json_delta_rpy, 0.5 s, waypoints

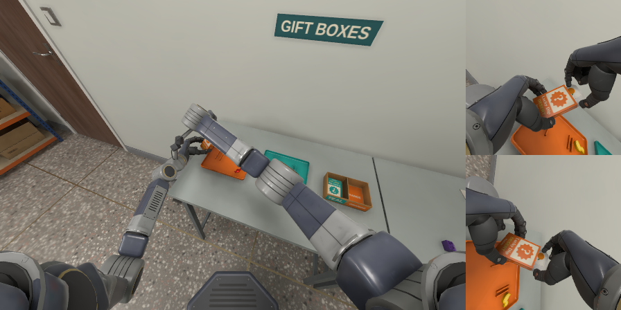R 676 83 160, 26 -47 -84, 87 50 -1, 26, tips 15 18 124, 15 75 125, 7 43 74, -10 40 66, -21 39 60. L 652 129 100, 47 -81 -34, -87 -50 -2, 53, tips 16 -11 125, 24 -79 126, 7 -79 126, -10 -43 56, -22 -42 51. Base. Head 0 49. Camera 113 2 649, 66 0 -75, 0 -100 0

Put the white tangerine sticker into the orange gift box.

{"right": {"position": {"x": 0.8, "y": -2.0, "z": 5.4}, "thumb": {"thumb_x": 0.1, "thumb_y": -0.1, "thumb_z": 0.0}, "index": {"index_x": -0.2, "index_y": 0.3, "index_z": 0.0}, "middle": {"middle_x": 0.0, "middle_y": 0.1, "middle_z": -0.1}, "ring": {"ring_x": -0.1, "ring_y": 0.4, "ring_z": -0.2}, "little": {"little_x": 0.3, "little_y": 0.1, "little_z": 0.1}}, "left": {"position": {"x": -0.1, "y": 0.1, "z": 0.0}, "grip": 0.40, "thumb": {"thumb_x": 0.0, "thumb_y": -10.9, "thumb_z": -0.6}, "index": {"index_x": -0.8, "index_y": 5.4, "index_z": -1.0}, "middle": {"middle_x": -0.1, "middle_y": 5.3, "middle_z": -0.9}, "ring": {"ring_x": -0.2, "ring_y": 0.0, "ring_z": -0.4}, "little": {"little_x": 0.6, "little_y": 0.5, "little_z": 0.7}}, "base": {"forward": -0.2, "left": -0.2, "turn_left": 0.0}, "head": {"pan": 0.1, "tilt": 0.0}}
